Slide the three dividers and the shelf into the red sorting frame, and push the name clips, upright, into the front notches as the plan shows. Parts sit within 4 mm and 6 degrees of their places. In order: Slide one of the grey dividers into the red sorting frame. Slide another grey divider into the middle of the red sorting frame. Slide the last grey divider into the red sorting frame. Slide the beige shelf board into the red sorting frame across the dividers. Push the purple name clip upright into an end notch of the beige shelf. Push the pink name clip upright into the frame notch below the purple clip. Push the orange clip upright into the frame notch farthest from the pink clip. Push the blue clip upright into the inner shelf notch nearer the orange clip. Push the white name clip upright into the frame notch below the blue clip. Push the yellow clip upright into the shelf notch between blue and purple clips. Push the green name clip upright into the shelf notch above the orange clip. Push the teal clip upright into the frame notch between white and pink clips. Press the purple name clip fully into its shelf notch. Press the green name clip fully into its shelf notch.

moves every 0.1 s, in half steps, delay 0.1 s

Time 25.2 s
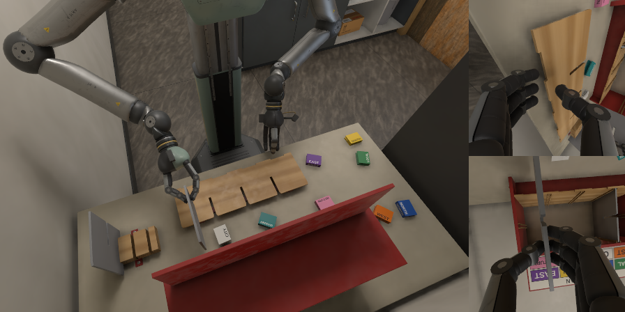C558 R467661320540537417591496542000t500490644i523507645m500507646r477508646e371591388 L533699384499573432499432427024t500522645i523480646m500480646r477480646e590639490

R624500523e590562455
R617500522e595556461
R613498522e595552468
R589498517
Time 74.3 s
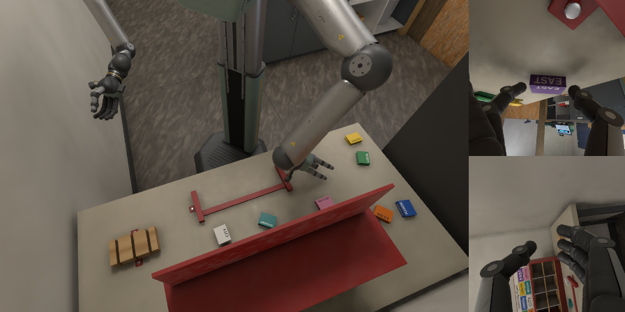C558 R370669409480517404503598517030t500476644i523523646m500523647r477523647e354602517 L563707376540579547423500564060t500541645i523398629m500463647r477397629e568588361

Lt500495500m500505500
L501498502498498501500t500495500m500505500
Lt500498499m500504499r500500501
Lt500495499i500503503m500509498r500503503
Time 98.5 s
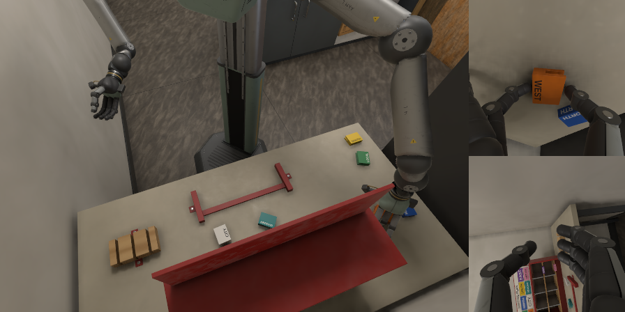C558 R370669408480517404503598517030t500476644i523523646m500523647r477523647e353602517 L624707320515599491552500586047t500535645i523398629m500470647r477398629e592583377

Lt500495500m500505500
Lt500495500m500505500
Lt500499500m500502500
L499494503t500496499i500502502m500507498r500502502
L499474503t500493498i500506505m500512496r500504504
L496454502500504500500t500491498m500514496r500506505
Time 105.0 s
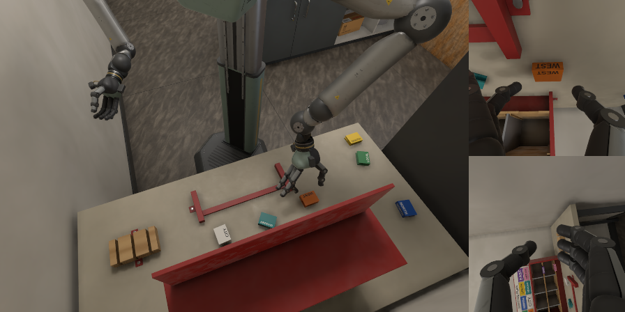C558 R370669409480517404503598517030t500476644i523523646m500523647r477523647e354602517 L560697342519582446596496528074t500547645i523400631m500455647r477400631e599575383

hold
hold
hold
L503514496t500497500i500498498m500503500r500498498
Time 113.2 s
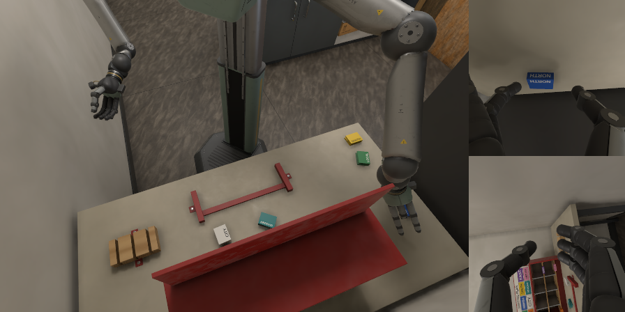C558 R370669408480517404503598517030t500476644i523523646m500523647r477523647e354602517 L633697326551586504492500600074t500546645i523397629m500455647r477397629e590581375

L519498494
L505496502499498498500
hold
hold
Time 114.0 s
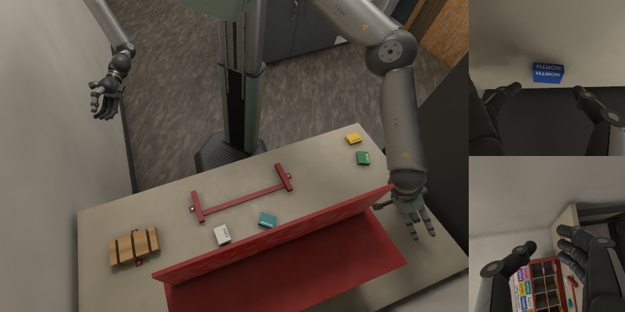C558 R370669408480517404503598517030t500476644i523523646m500523647r477523647e354602517 L639699324552585508486500599071t500545645i523397629m500456647r477397629e582589371

L504532503t500495500m500505500
L502530504t500495500m500505500
L500524504t500495500m500505500
L499514503t500495500m500505500
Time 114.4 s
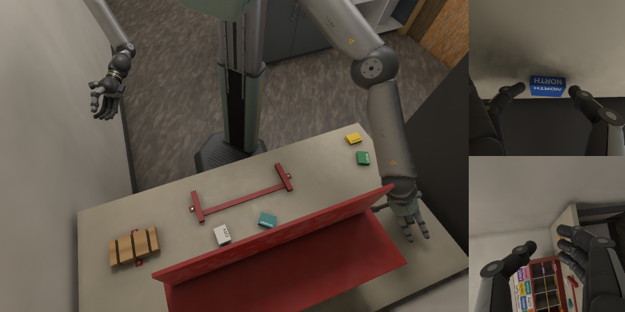C558 R370669408480517404503598517030t500476644i523523646m500523647r477523647e354602517 L640706324552585507487500599062t500541645i523397629m500461647r477397629e578596370

Lt500495500m500505500
Lt500495500m500505500
Lt500499500m500501500
Lt500497499i500501501m500506499r500502502
L499494503t500493499i500504503m500511498r500506505
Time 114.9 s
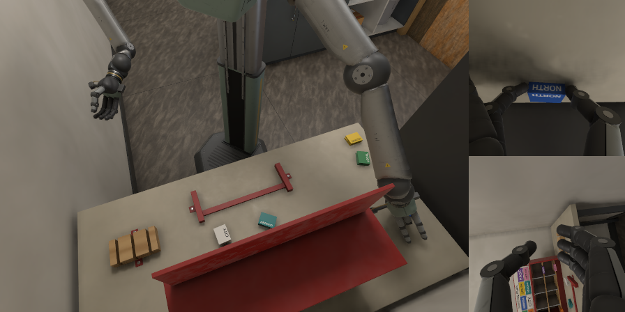C558 R370669408480517404503598517030t500476644i523523646m500523647r477523647e354602517 L640708324552585507487500599053t500536645i523397629m500465647r477397629e576599370

L501474502t500491498i500508506m500514497
L496450505r500506505
L475434509499506503500t500490498i500506505m500514497r500506505
L447430516501516506500i500507504r500507505
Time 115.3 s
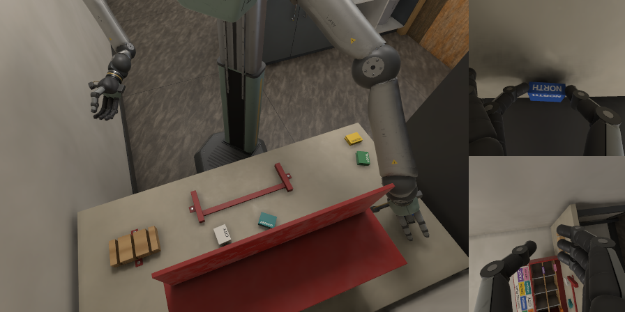C558 R370669408480517404503598517030t500476644i523523646m500523647r477523647e354602517 L639703324553585507487500599051t500536645i523404634m500467646r477403634e581592371

L415442524502524508500i500507504r500507505
L390462529502530508500i500507504r500507504
L378474531503534510500i500507504r500507504
L379476533503534510500r500507504
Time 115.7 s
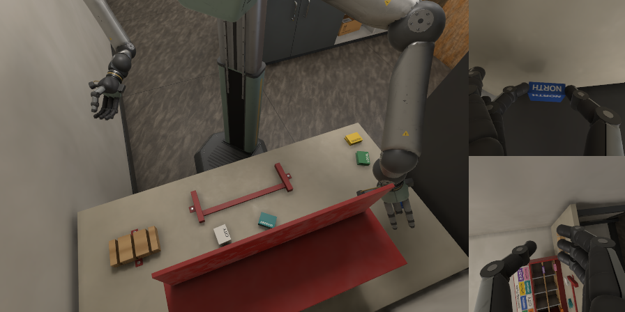C558 R370669409480517404503598517030t500476644i523523646m500523647r477523647e354602517 L620691329548587498507499600051t500535645i523412640m500467646r477412640e597573381

L381476529502534508500i500506503r500507504
L382476531501534506500i500505503
L381476524499536507500
L383474519500536504500i500504502
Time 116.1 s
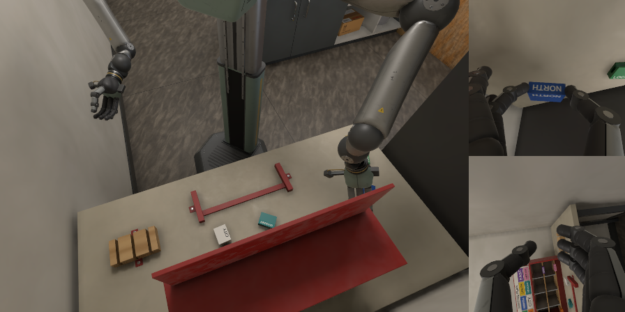C558 R370669408480517404503598517030t500476644i523523646m500523647r477523647e354602517 L597687334543590488529498596051t500535645i523419643m500467646r477419644e599569384

L382474506499538503500
L380474493499540503500
L385474481498540501500
L389472468496540500500
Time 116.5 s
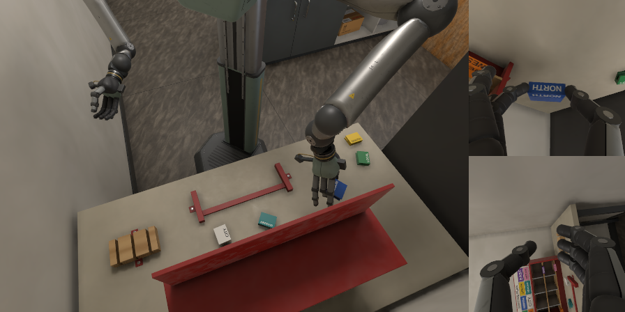C558 R370669409479517404503598517030t500476644i523523646m500523647r477523647e354602517 L568681335534591475559500581051t500535645i523422645m500467646r477420644e596572379

L393472459495540498500e457516455
L396472452494540497500
L398472447493540495500
L400474448493540495500
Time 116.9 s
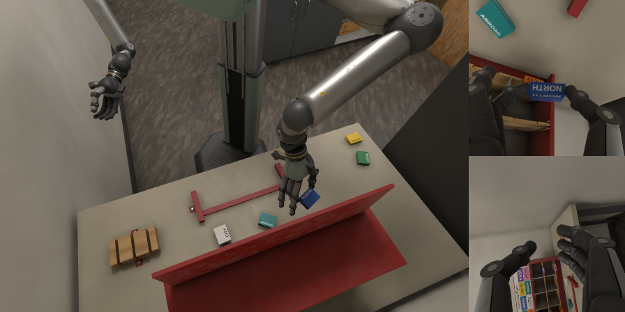C558 R370669408480517404503598517030t500476644i523523646m500523647r477523647e354602517 L547675326527589463578502562051t500535645i523422645m500467646r477420645e588575372

L403474444492538493500
L416478443492534493500
L456486449494520497500
L492494456497508499500
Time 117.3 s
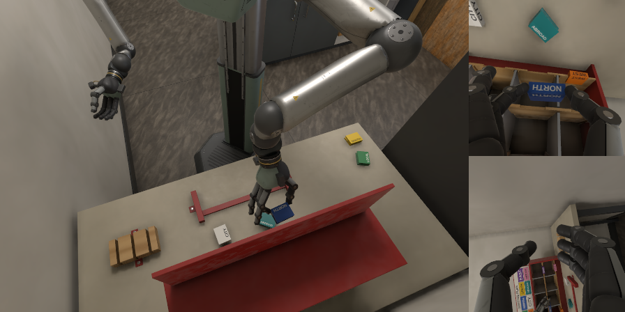C558 R369669408480517404503598517030t500476644i523523646m500523647r477523647e354602517 L526670313520586452593500538051t500535645i523422645m500467646r477420645e578578364

L507500476
hold
hold
hold
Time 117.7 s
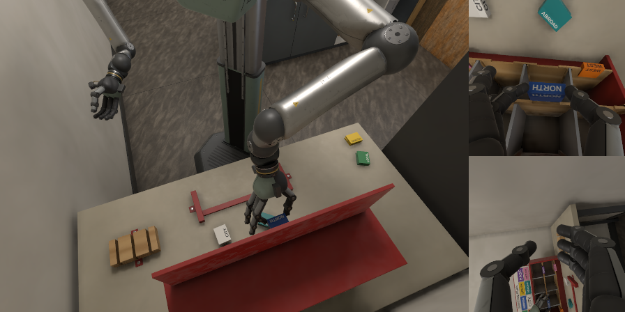C558 R370669409480517404503598517030t500476644i523523646m500523647r477523647e354602517 L525670307518585451594500535051t500535645i523422645m500467646r477420645e576578363

hold
hold
L508498493494512497500
L514496483487520493500
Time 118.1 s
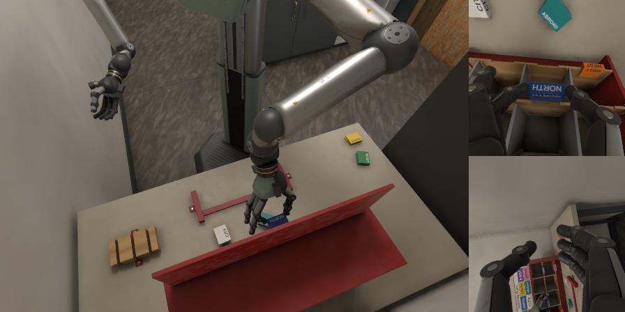C558 R369669409480517404503598517030t500476644i523523646m500523647r477523647e354602517 L525670307518585450594500534051t500535645i523422645m500467646r477420645e578578364

L520496473488514495500
L518498463
L517498461500502500500
L512498468
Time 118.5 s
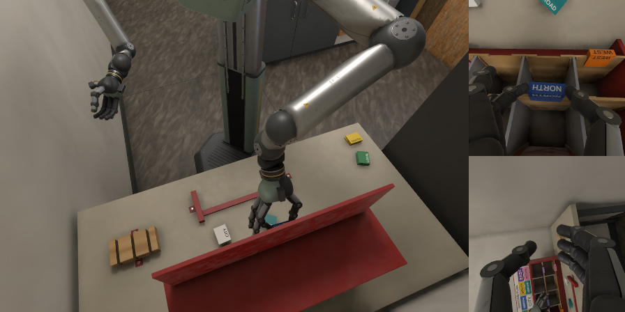C558 R370669409480517404503598517030t500476644i523523646m500523647r477523647e354602517 L528670301516581443597499526051t500535645i523422645m500467646r477420645e580577366

L509496484
L508498498498498501500
L504498500498492501500e488496491
L500498496500486500500
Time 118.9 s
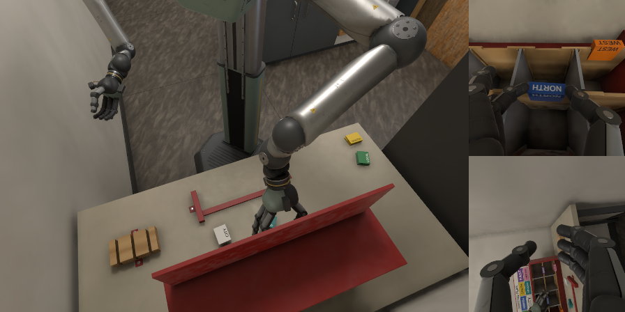C558 R369669408480517404503598517030t500476644i523523646m500523647r477523647e354602517 L530670296516581444597499525051t500535645i523422645m500467646r477420645e581577366

hold
L500498500
hold
hold
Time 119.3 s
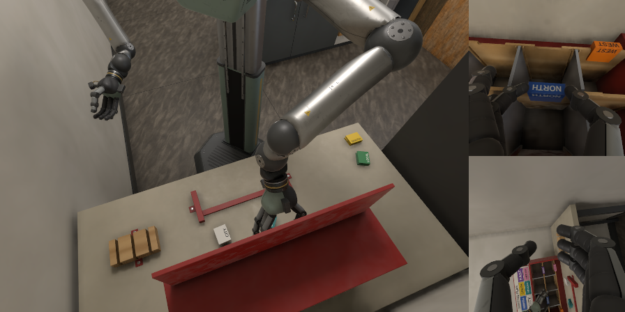C558 R369669408480517404503598517030t500476644i523523646m500523647r477523647e354602517 L530670295519581445595499531051t500535645i523422645m500466646r477420645e578577364

hold
hold
Lt500496500m500507499
L499498503t500499500m500500501
Lt500501500m500499500
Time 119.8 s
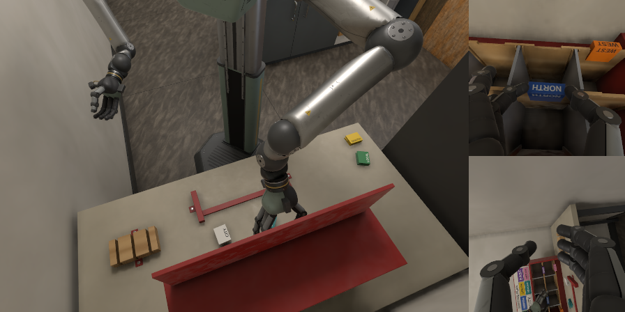C558 R369669409480517404503598517030t500476644i523523646m500523647r477523647e354602517 L530670295519581445595499531052t500536645i523422645m500466646r477420645e578577364

hold
Lt500501500m500500499
Lt500501500m500499500
Lt500505500i500498499m500495500r500499499
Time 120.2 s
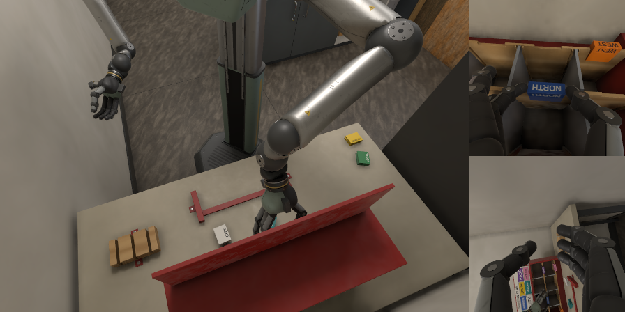C558 R370669409480517404503598517030t500476644i523523646m500523647r477523647e354602517 L530670295519581445595499531055t500537645i523422645m500464647r477420645e578577364

Lt500509500i500488494m500492500r500488493
Lt500509500i500483491m500492500r500486492
L499498507i500484490r500487491
L493498524i500488491r500490492
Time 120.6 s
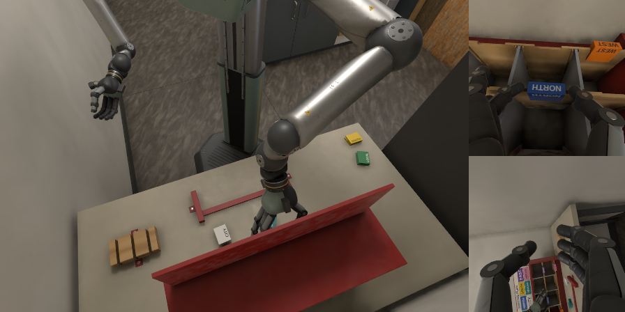C558 R370669409480517404503598517030t500476644i523523646m500523647r477523647e354602517 L530670295519581445595499531068t500543645i523412640m500458647r477411640e578577364

L483500544502500499500i500492493r500492493
L465506560508510493500i500494495r500492494
L451514564515524490500i500496497
L444526540525538484500
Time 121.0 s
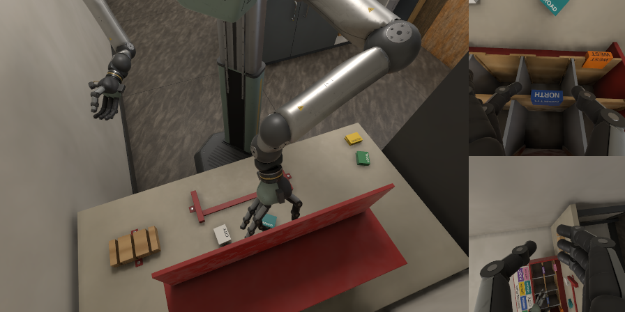C558 R370669409480517404503598517030t500476644i523523646m500523647r477523647e354602517 L525671305518583447596495526073t500546645i523399631m500455647r477398630e575578363

L442536511532550480500i500499499
L442540493535558481500
L444538490537560484500
L443538492534562488500i500497497e437504473
